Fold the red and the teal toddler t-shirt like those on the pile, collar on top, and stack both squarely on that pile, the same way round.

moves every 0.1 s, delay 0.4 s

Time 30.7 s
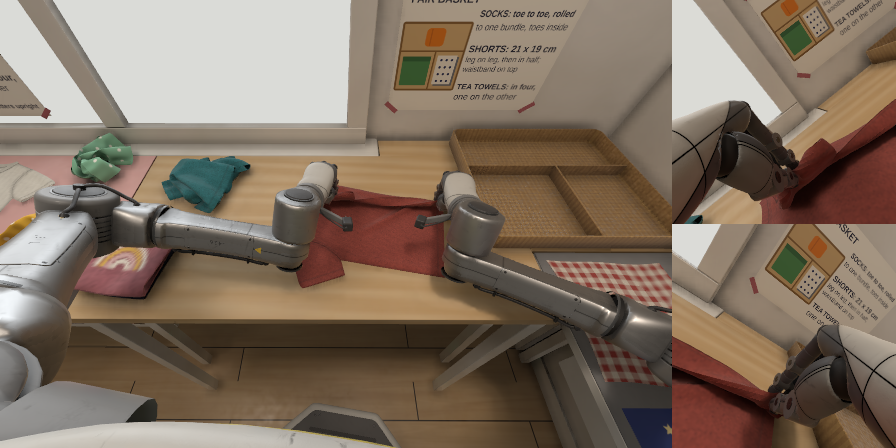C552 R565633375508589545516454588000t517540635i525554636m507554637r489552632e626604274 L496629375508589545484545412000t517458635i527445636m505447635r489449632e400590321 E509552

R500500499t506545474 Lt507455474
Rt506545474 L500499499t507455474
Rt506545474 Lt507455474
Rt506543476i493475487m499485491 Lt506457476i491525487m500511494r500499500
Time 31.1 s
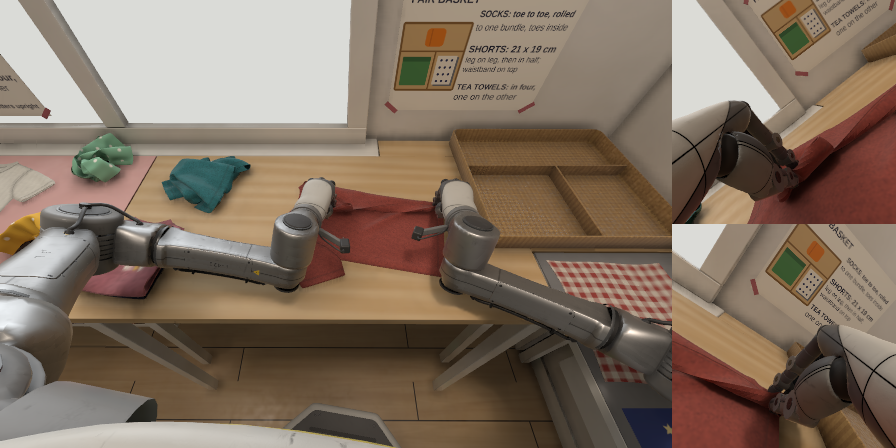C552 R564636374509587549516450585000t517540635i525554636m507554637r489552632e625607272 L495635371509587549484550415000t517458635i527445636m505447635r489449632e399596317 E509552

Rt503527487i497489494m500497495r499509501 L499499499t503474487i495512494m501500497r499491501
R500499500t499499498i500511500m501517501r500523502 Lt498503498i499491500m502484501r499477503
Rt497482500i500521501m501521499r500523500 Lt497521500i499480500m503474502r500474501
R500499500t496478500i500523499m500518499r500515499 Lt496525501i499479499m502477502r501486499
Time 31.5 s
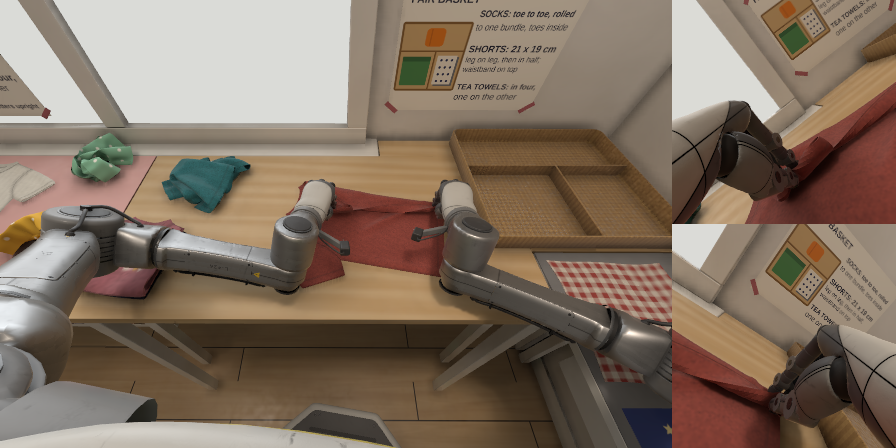C552 R564636373509587549516450585000t517540635i525554636m506554637r489552632e625607271 L495635370509587549484550415000t517457635i527445636m505447635r489449632e399596317 E509552

R500499500i499517499m499512499r500508498 Li499483499m501487500r501492498
R500499501t499494500i499506499m500505500 Lt499506500i499494499m500497500r500496499
Rm500502500
Rt500502500 L500499498
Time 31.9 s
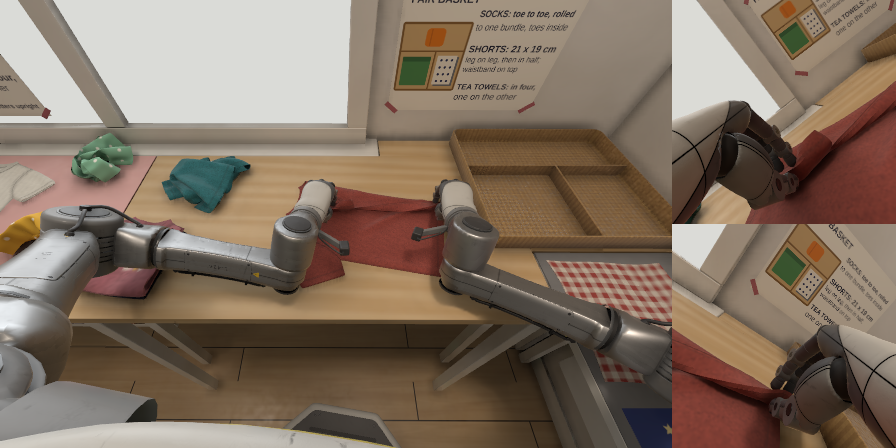C552 R565636374509587549516450585021t516533634i526569636m507571636r489573632e625607271 L495635370509587549484550415021t516466634i526431636m506428635r488426633e399596316 E509552

R500496498 L500497496t500499500e500496503
R499493496t500501500 L500494494
R498491493499500500500e504494503 L499490491499500500500
R498488490498499500500 L499487488498501500500
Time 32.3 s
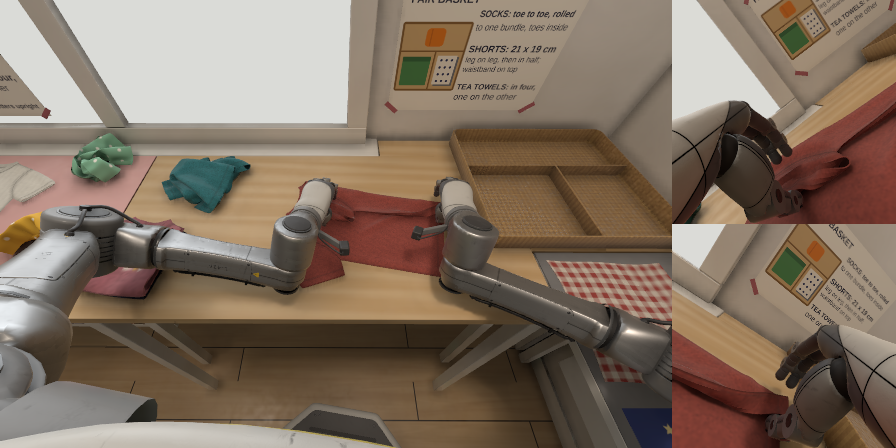C552 R565636374509587549516450585041t514522634i525579635m507579635r489579631e625607272 L495635370509587549484550415041t514478634i524421635m506421636r489421631e399596316 E509552

R498485488496498500500 L498485486497502501500
R498483486495497501500 L497483485495503502500
R499483485493494501500 L496482485493506503500
R499482484491491500500 L494481484491509504500
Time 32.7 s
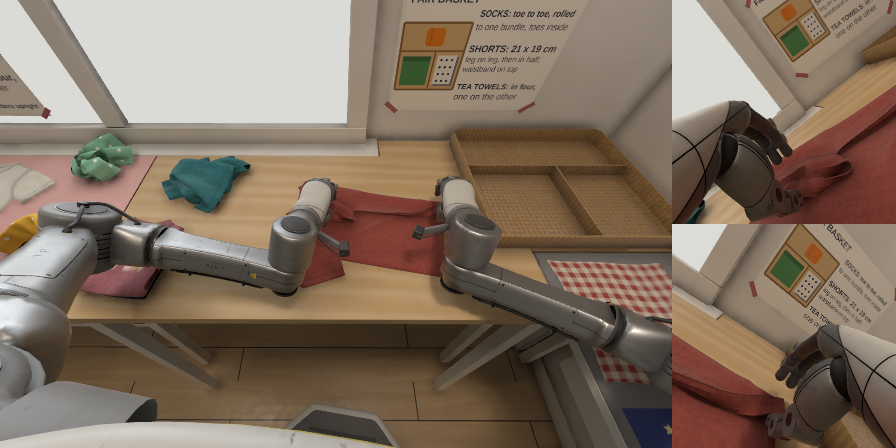C552 R564633372509587548516451586040t514523634i525579635m507579635r489579631e626605272 L495632367509587548484549414040t514477634i524421635m506421636r489421631e399595317 E509552

R499481482490490500500 L492480484490510504500e482468504
R500480479489490500500 L490479483490510503500e481465503
R500479477489490500500 L488478482491510503500e479464500
R500480478490491500500 L488479483492509503500
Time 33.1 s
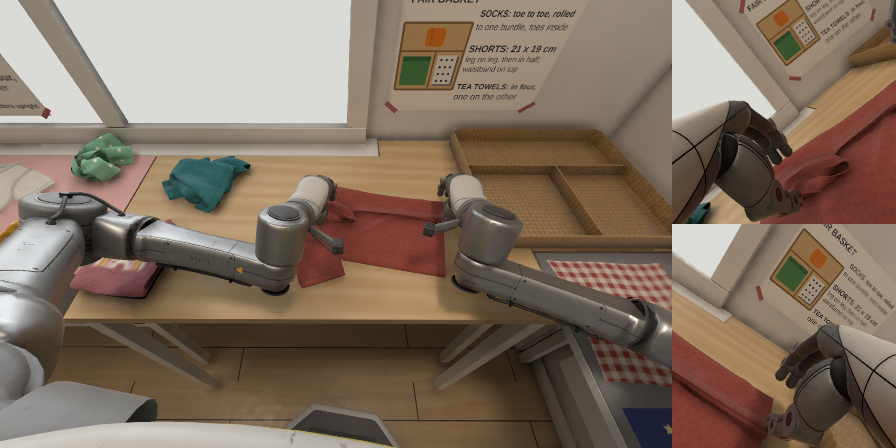C552 R564627366505591541510459591040t514523634i525579635m507579635r489579631e630600272 L494625361509591539476541412040t514477634i524421635m506422636r489421631e395590318 E509552

R500487485494494500500 L491485489494506502500
R501493492497497500500 L495492494496503502500
R501495495497498500500 L497495497498502501500
R500495495497498500500 L498496496498502501500e497482503
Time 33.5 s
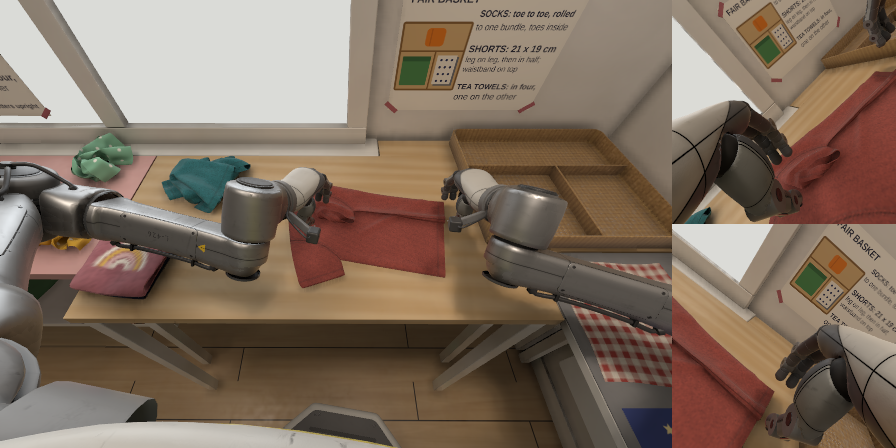C552 R563619357500596527495473596040t514523634i525579635m507579635r489579631e639587271 L490617353509596525461527412040t514477634i524421635m506422636r489421631e387576319 E509552

R499495494 L497495495498502501500e497473505
R500495493498498501500 L500494495498502500500e501460509
R500495493e503494498 L506495493498504500500e511437517
R501495494498498500500e503490500 L501495494e518415516
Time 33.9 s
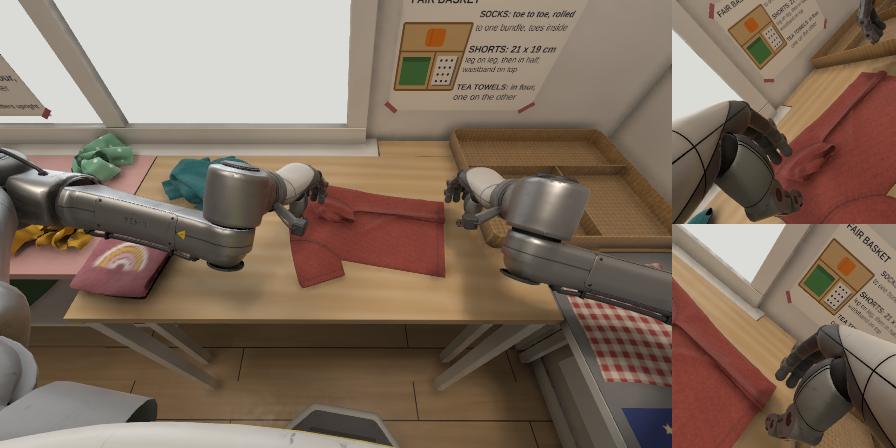C552 R564616353499598521490479597040t514523634i525579635m507579635r489579631e642581270 L487613350509598519456521413040t514477634i524421635m506422636r489421631e383569318 E509552

R501495493497498500500 L490494497497501501500e517412506
R500492491497497500500 L487490496496501502500e514426498
R500491490497497500500 L490490494496502502500e514445496
L495494496e510469498
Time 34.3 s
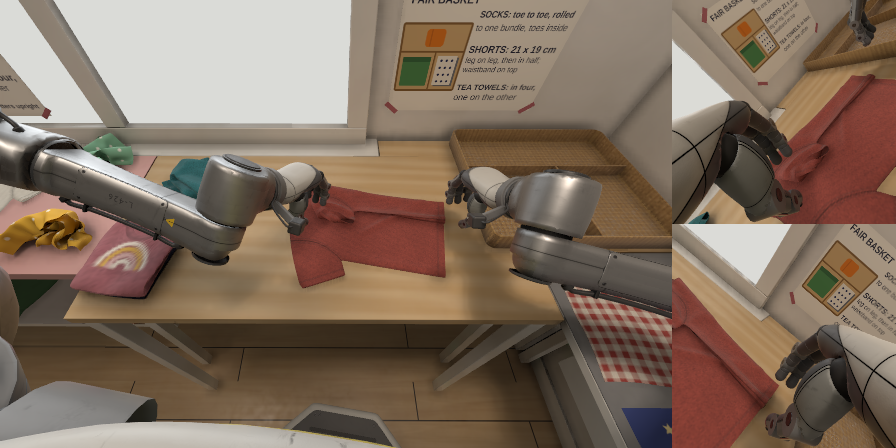C552 R564614350498598518488482598040t514523634i525579635m507579635r489579631e644578270 L489612348509598517452519414040t514477634i524421635m506422636r489421631e384550322 E509552

L498498499
hold
hold
hold
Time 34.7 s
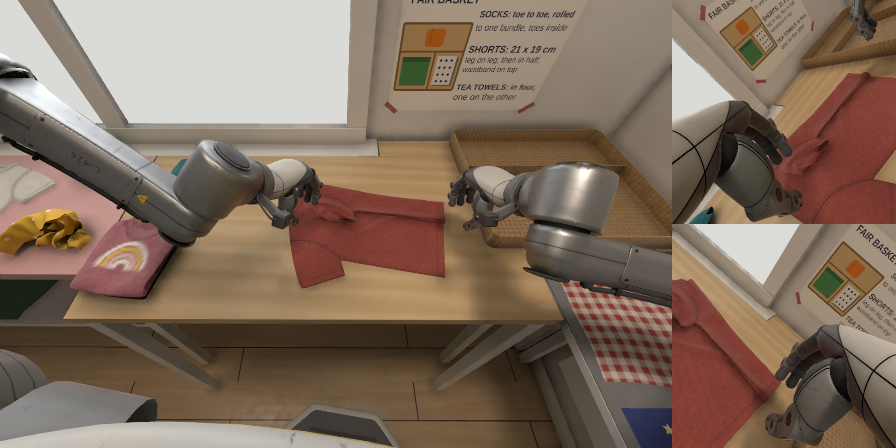C552 R564611347497599514484486598040t514523634i525579635m507579635r489579631e646573269 L484609346507599513450515415040t514477634i524421635m506422636r489421631e390520323 E509552

hold
R500499498 L500499498
L500500498
hold
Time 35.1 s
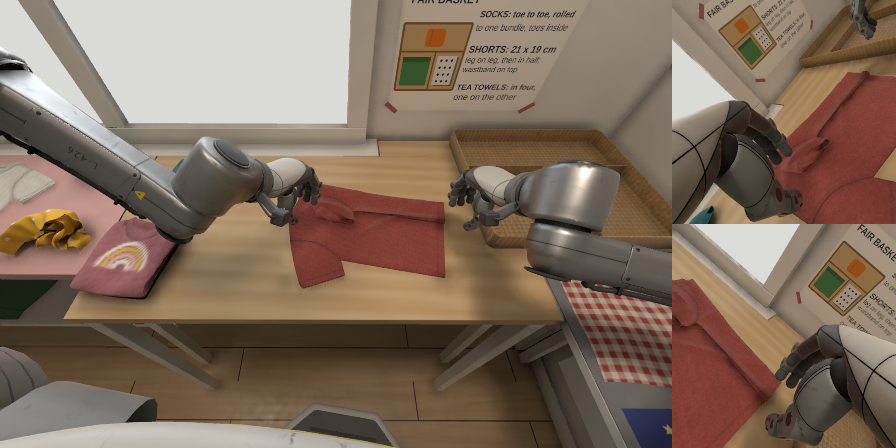C552 R564612347497599514484486598040t514523634i525579635m507579635r489579631e646573269 L484609346507599512450514415040t514477634i524421635m506422636r489421631e391517323 E509552

hold
hold
hold
hold
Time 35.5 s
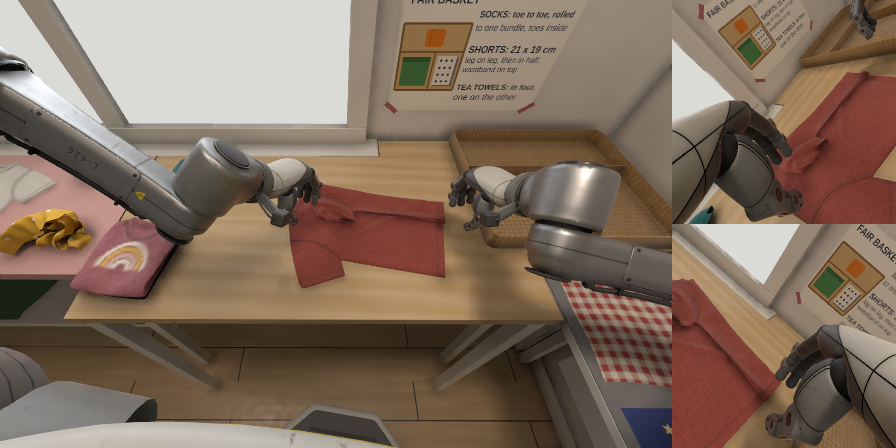C552 R564612347497599514484486598040t514523634i525579635m507579635r489579631e646573269 L484609346507599512450514415040t514477634i524421635m506422636r489421631e391517323 E509552

R499500499e498498500 L500500499e503497504
Re498496498 Le504496506
R500500499e497495497 Le504497507
Re497495497 Le503498507
Re497494497 Le503498506
Re497494497 Le503498506
R499499499e497495497 L499499499e502498505
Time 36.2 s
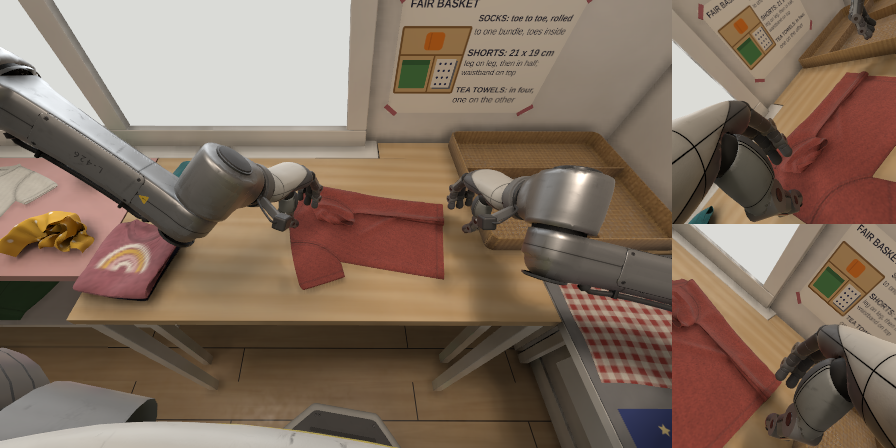C552 R564614347497599514484486598040t514523634i525579635m507579635r489579631e645574268 L484612346507599512450514415040t514477634i524421635m506422636r489421631e392519324 E509552

Re497496498 Le502498504
R500499499 L500499499
Re499499500 Le501499501
hold
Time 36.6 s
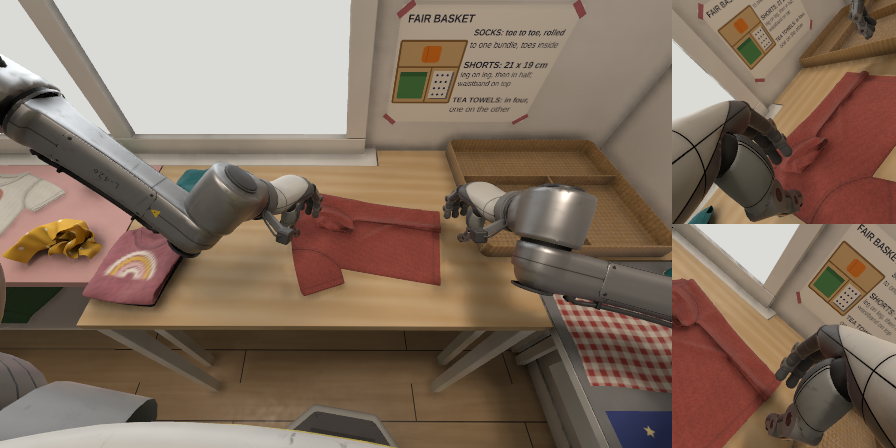C552 R564622347497599514484486598040t514523634i525579635m507579635r489579631e645579267 L484619346507599512450514415040t514477634i524421635m506422636r489421631e393526327 E509552

hold
hold
R496503496500502500500 L500505493499498500500
R493509492499505500500 L502512488498495501500
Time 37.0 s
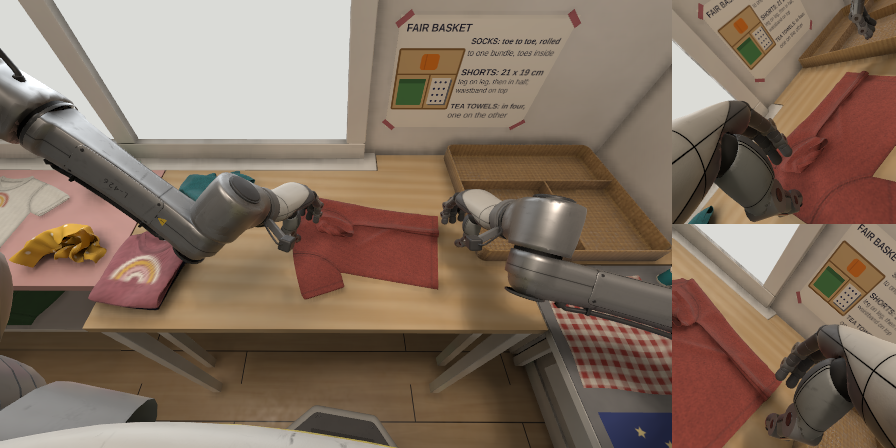C552 R564626347497599514484486598040t514523634i525579635m507579635r489579631e644582266 L484623346507599512450514415040t514477634i524421635m506422636r489421631e394529328 E509552

R491517488498508500500 L504520483498492501500
R489522485497510500500 L505525479497490501500e524529515
R488525485497512499500 L505528477497488501500e527532516
R488525486497514499500 L504528478496487502500e528534514
